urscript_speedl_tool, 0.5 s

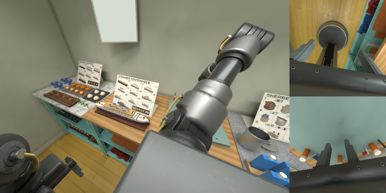R 410 507 571, 11 99 13, -75 0 66, 34. L -228 362 51, 0 100 0, 45 0 89, 110. Base. Head -63 35. Camera 630, 0 58 81, 100 0 0

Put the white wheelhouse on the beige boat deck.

speedl(in_tool([-0.158, -0.168, 0.050, -0.10, 0.00, -0.52]), a=5) # right
rq_move(176) # right
speedl(in_tool([0.000, 0.000, 0.000, 0.00, 0.00, 0.00]), a=5) # left
rq_move(0) # left
set_base([0.000, 0.000, 0.000])
set_head([0.00, 0.00])
